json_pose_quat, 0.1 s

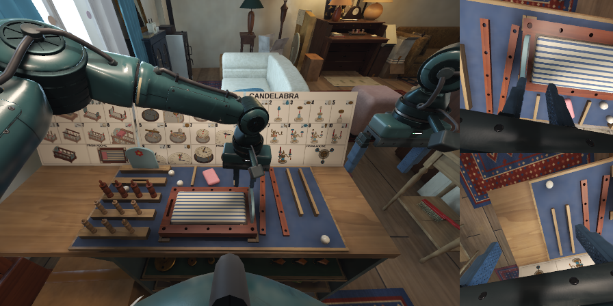R 401 -331 265, 0 -1 -100, 2 100 -1, 110. L 437 -41 165, 0 0 -100, 10 100 0, 30. Base. Head 0 41. Camera 113 0 558, 75 0 -66, 0 -100 0
{"right": {"position": [0.401, -0.331, 0.265], "rotation": [0.002, -0.010, -1.000, 0.003], "gripper": 0.110}, "left": {"position": [0.437, -0.041, 0.165], "rotation": [0.001, 0.048, 0.999, 0.000], "gripper": 0.030}, "base": [0.000, 0.000, 0.000], "head": [-0.001, 0.721]}

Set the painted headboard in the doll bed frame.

{"left": {"position": [0.457, 0.002, 0.169], "rotation": [0.001, 0.130, 0.992, 0.001]}, "head": [-0.003, 0.719]}
